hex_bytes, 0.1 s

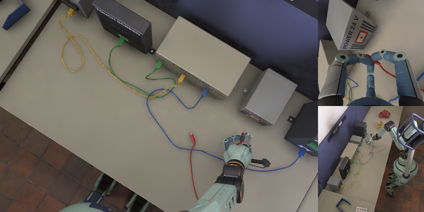R 306 1110 11, 37 69 62, -34 72 -60, 5, tips 0 -6 127, 12 2 133, -12 6 134. Base. Camera 1184, 0 99 11, 100 0 0

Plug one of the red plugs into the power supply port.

81C7F887382E85F863FFF800800800800800800800800800800800800
